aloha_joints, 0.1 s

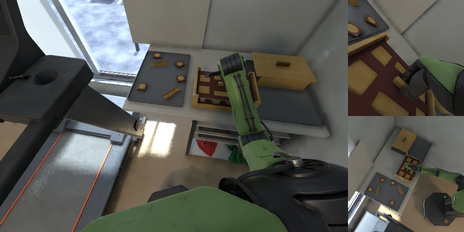R joints 24 28 102 -93 15, 556 -396 94, -7 -27 -96, 91 -41 5, 11, tips 15 33 124, 24 60 125, 7 60 125, -10 43 56. Torso joints 659. Base. Camera 118 -18 601, 52 -14 -84, -26 -97 0
[0.422, 0.485, 1.780, -1.630, 0.267, 0.12, 0.015, 0.033, 0.124, 0.024, 0.060, 0.125, 0.007, 0.060, 0.125, -0.010, 0.043, 0.056, 0.659, 0.000, 0.000, 0.000]

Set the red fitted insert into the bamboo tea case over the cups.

[0.446, 0.483, 1.787, -1.659, 0.256, 0.15, 0.015, 0.032, 0.124, 0.024, 0.062, 0.125, 0.007, 0.063, 0.125, -0.010, 0.043, 0.056, 0.659, 0.000, 0.000, 0.000]
